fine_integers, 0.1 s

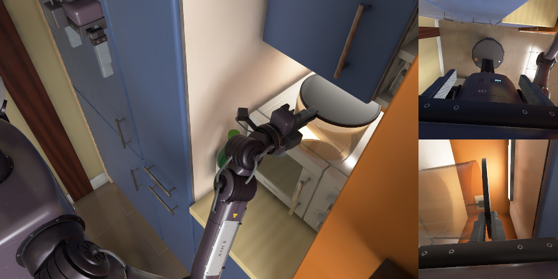R 681 -262 437, 99 -9 -5, 5 -1 100, 9. L 307 22 634, 0 0 -100, 0 -100 0, 110. Camera 117 -536 1040, 42 48 -77, 75 -66 0
68069,-26154,43681,12899,11816,11227,862,30743,2238,63384,-31399,0,30,11000

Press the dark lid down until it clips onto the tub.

68065,-26126,43597,13081,11937,11163,585,30740,2244,63381,-31398,-2,22,11000
